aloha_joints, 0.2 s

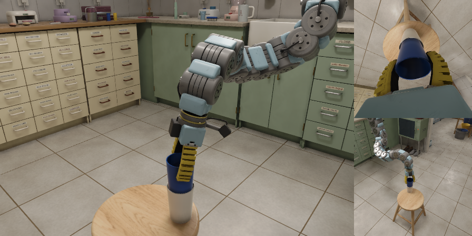R joints -9 6 29 25 51 -36 53, 640 -126 597, 19 -14 -97, 61 80 1, 65. Torso joints 120. Camera 1076 264 986, -68 -62 -39, -67 74 -1
[-0.158, 0.110, 0.512, 0.445, 0.890, -0.620, 0.933, 0.70, 0.120]

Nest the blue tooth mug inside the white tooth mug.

[-0.159, 0.109, 0.512, 0.444, 0.888, -0.619, 0.932, 0.95, 0.121]
